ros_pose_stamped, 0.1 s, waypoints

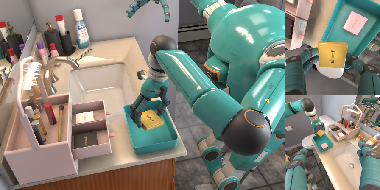R 371 -160 313, 49 73 -49, 85 -51 9, 126, tips 0 -75 146, 12 74 147, -12 74 147. L 454 184 109, 21 2 -98, -90 -39 -20, 65, tips 0 41 146, 12 -41 147, -12 -41 147. Camera 573 783 642, -14 -80 -59, -98 20 -5
right_pose: {position: {x: 0.3713, y: -0.1597, z: 0.3128}, orientation: {x: -0.739, y: -0.444, z: -0.459, w: 0.216}}
right_gripper: {position: 0.1261}
right_thumb: {thumb_x: 0.0000, thumb_y: -0.0749, thumb_z: 0.1456}
right_index: {index_x: 0.0115, index_y: 0.0736, index_z: 0.1467}
right_middle: {middle_x: -0.0115, middle_y: 0.0736, middle_z: 0.1467}
left_pose: {position: {x: 0.4539, y: 0.1842, z: 0.1093}, orientation: {x: -0.830, y: 0.548, z: -0.083, w: 0.067}}
left_gripper: {position: 0.0654}
left_thumb: {thumb_x: 0.0000, thumb_y: 0.0413, thumb_z: 0.1455}
left_index: {index_x: 0.0115, index_y: -0.0412, index_z: 0.1466}
left_middle: {middle_x: -0.0115, middle_y: -0.0412, middle_z: 0.1466}

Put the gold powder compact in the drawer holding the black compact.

right_pose: {position: {x: 0.3714, y: -0.1599, z: 0.3127}, orientation: {x: -0.739, y: -0.444, z: -0.459, w: 0.216}}
left_pose: {position: {x: 0.4781, y: 0.1863, z: 0.1357}, orientation: {x: -0.894, y: 0.419, z: -0.117, w: 0.105}}
left_gripper: {position: 0.0512}
left_thumb: {thumb_x: 0.0000, thumb_y: 0.0317, thumb_z: 0.1444}
left_index: {index_x: 0.0115, index_y: -0.0335, index_z: 0.1462}
left_middle: {middle_x: -0.0115, middle_y: -0.0335, middle_z: 0.1462}
